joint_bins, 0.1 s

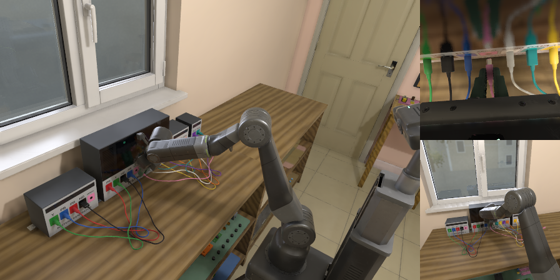R joints -23 38 71 -13 48 30, 692 157 71, 42 0 -91, -1 -100 0, 10. Torso joints 282. Base. Camera -13 862 851, 42 -74 -52, -83 -55 11

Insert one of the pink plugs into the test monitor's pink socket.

128 129 126 128 129 128 1 128 128 128 128
